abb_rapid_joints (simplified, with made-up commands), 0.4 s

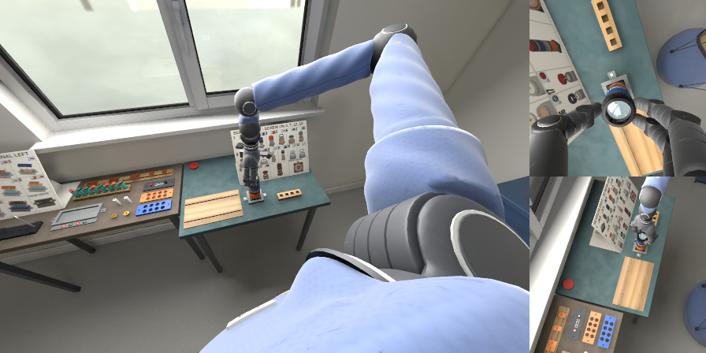R joints 109 55 -120 122 -72 1 19, 622 -333 152, 0 0 -100, -72 70 0, 48, tips 0 -36 176, 15 35 178, -15 34 178. Torso joints 662. Head -35 46. Camera 122 -53 758, 57 -39 -72, -57 -82 0
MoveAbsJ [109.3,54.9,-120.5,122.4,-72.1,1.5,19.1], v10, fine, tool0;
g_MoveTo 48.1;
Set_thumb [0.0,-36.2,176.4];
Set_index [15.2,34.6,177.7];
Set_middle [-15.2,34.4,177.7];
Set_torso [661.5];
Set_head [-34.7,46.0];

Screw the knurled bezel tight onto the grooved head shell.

MoveAbsJ [107.5,55.6,-118.2,122.2,-73.3,1.1,63.5], v30, fine, tool0;
g_MoveTo 33.3;
Set_thumb [0.0,-23.8,173.7];
Set_index [15.2,24.9,175.8];
Set_middle [-15.2,24.5,175.7];
Set_torso [662.4];
Set_head [-34.6,46.0];
